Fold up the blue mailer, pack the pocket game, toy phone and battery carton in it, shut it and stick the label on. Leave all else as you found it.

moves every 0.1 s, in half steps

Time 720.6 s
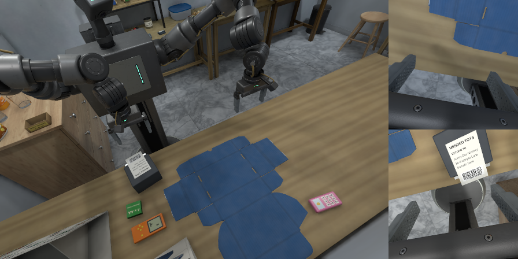C549 R426638364500600500409500458110e371546342 L541639396500600500409500459110e538549455

hold
R500496500 L500496500
R500490500e500490500 L500490500e500490500
R500480500e500478500 L500478500e500478500
R498468501e502468499 L500468500e502466499
R498458501e500460500 L498458501e500460500
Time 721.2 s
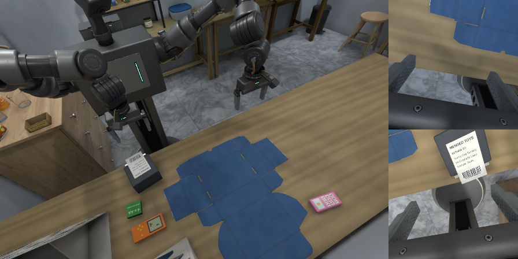C549 R426634364500600500409500458110e371542342 L542635396500600500409500459110e538545455

R500450500e497454503 L498450501e498454501
R499448498e497452503 L497448500e497454503
R500450500e497452503 L500450500e497454500
R500454500e498454501 L500452500e499454498
R500456500e500458500 L500456500e500456500
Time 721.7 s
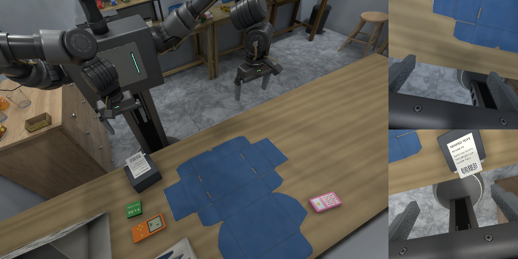C549 R426621364500600500409500458110e370530343 L541623396500600500409500459110e537534456

R500458500e502458499 L500460500e502458499
R500458500e502456499 L500458500e502456499
R498456501e500454500 L500454500e500454500
R498454501e498456501 L500454500e500454500
R500454500e500456500 L498456501e500456500
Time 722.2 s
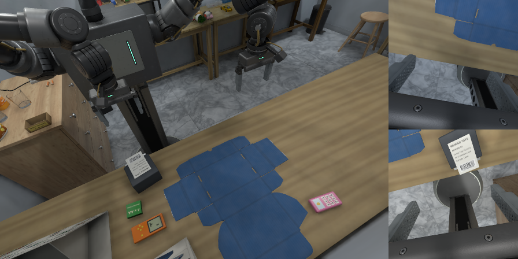C549 R426610364500600500409500458110e371519343 L542611396500600500409500459110e537522456

R499456498e500456500 L498456501e500456500
R500456500e500456500 L500454500e500456500
R500458500e500456500 L500456500e500456500
R500458500e502458499 L499458498e502458499
R498456501e500456500 L500456500e500456500
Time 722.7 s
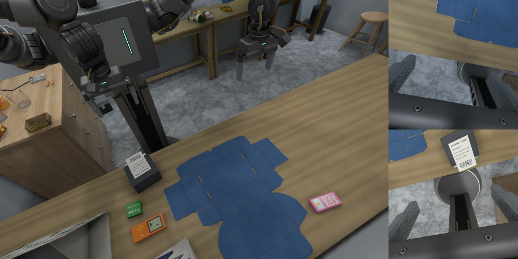C549 R426599364500600500409500458110e371508343 L541600396500600500409500459110e537511456

R500454500e500456500 L500456500e500456500
R500458500e500458500 L498458501e500456500
R500456500e500458500 L498456501e500458500
R500458500e500458500 L500456500e500458500
R500458500e500458500 L500458500e500458500
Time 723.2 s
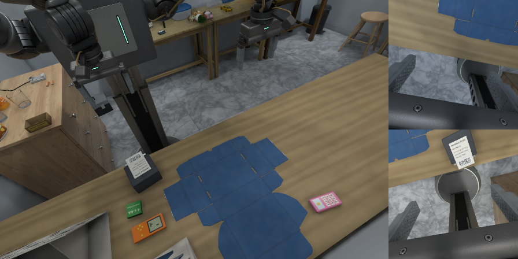C549 R426588364500600500409500458110e371497343 L541589396500600500409500459110e537500456

R498464501e502460499 L500464500e502460499
R498472501e505466496 L499472498e505464496
R499482498e505478496 L500482500e503478497
hold
hold
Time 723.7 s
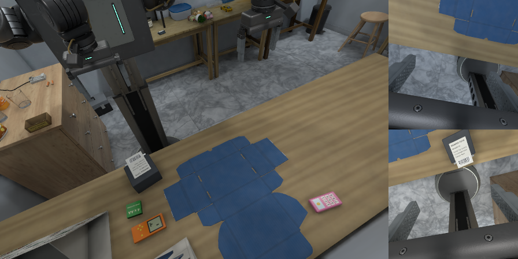C549 R426582364500600500409500458110e371490342 L541583396500600500409500459110e538493455

hold
hold
hold
E488499
E462496
E432493
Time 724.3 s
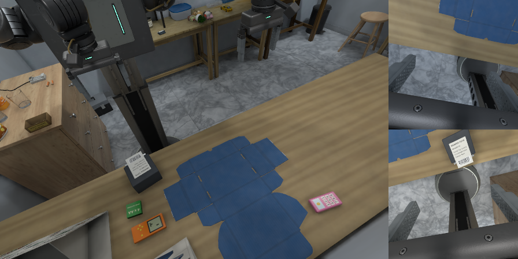C549 R426582364500600500409500458110e371490342 L541583396500600500409500459110e538493455

E413490
E415491
E438493
hold
hold
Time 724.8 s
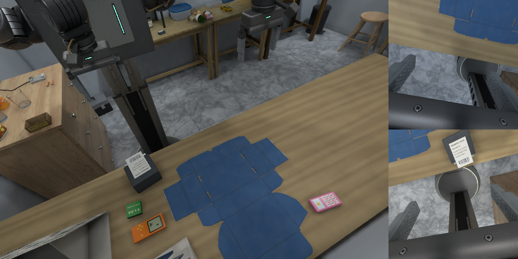C549 R426582364500600500409500458110e371490342 L541583396500600500409500459110e538493455

hold
hold
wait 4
L504502506500498500500
L509504513499494502500
L516508523498490504500
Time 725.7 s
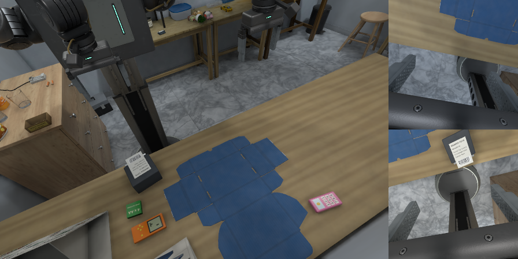C549 R426582364500600500409500458110e371490342 L542583397500600500410499457110e539494457

L522514530496486505500e513514539
L526520540495482506500e515518549
L527526547496480509500e518526557
L526534554495478511500e520536562
L525544557493474515500e522544569
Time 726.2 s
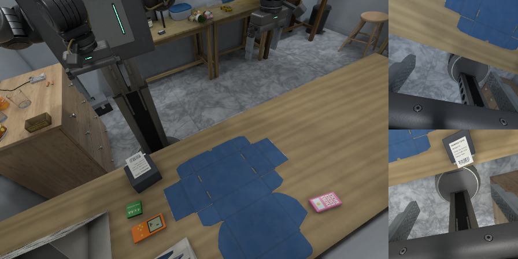C549 R426582364500600500409500458110e371490342 L548589407493600495418491444110e543500469

L517554560494472517500e522554573
L508564561494472519500e522566573
L496576557494472524500e520578573
L481586553494474528500e519590570
L464598545495474531500e517602565
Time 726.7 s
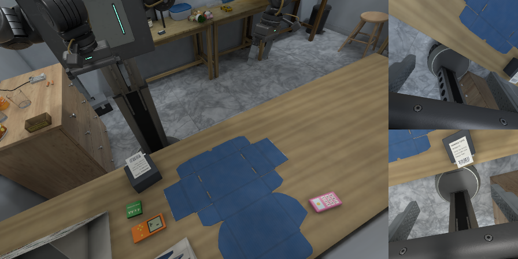C549 R426582364500600500409500458110e371490342 L549607422476596486438473427110e548518488

L446604533494476532500e512612556
L424610518492480536500e506626545
L401610501493484539500e505636533
L384604485495488540500e499638513
L366600470495494540500e494646495
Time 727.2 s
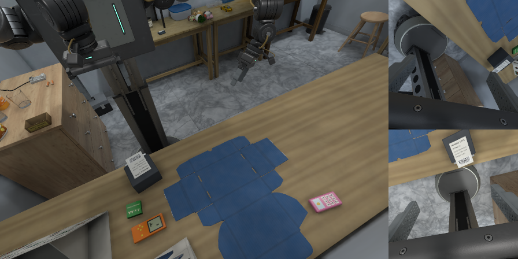C549 R426582364500600500409500458110e371490342 L528634425450583475463453420110e550550498

L353594456495500540500e491644472
L347582444496504533500e485640450
L345572435497512525500e483628426
L353564432500518515500e482612404
L372554429498522504500e482588389
